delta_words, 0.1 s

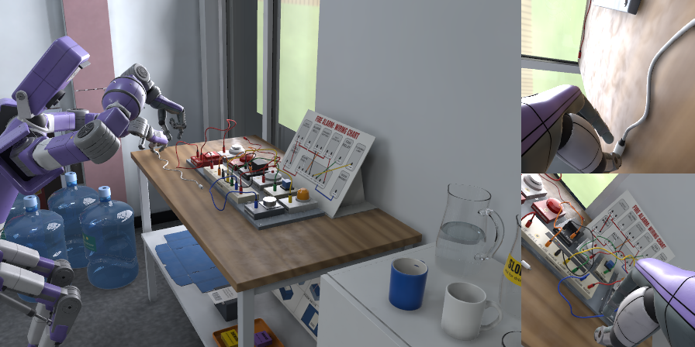R -279 486 1592, 12 97 -23, 88 0 47, 6, tips 15 32 125, 16 62 125, 7 43 74, -10 40 66. L -461 729 2170, -30 74 60, -90 0 -44, 7, tips 15 -32 124, 16 -62 126, 6 -45 71, -10 -40 65. Base. Camera 1552, 0 36 93, 100 -1 0

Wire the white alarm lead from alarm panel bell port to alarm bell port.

R right 3 down 10 away 11 tipnear 2 tipright 1 open 1t500500500i500500500m500500500r500500499 L up 17 open 1t500500500i500500500m500500501r500500501 B500500500
